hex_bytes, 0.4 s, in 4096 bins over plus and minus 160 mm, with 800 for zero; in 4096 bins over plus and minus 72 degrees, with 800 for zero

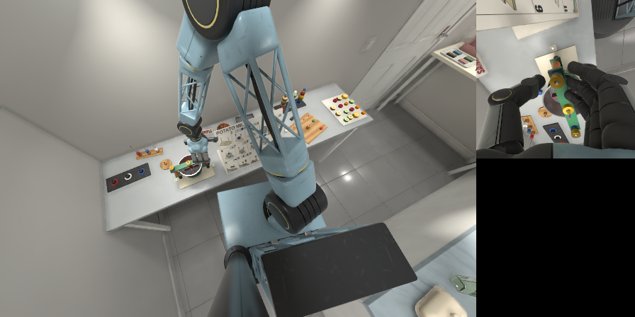R -201 802 432, 0 100 0, 6 0 -100, 37, tips 0 -31 176, 30 29 178, 0 30 178, -30 29 178. Base. Camera 984, 0 89 45, 100 0 0

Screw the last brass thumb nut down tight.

7FE7F9802800801841D3C8008547ED8007D18008007BE8008007BE800800800800
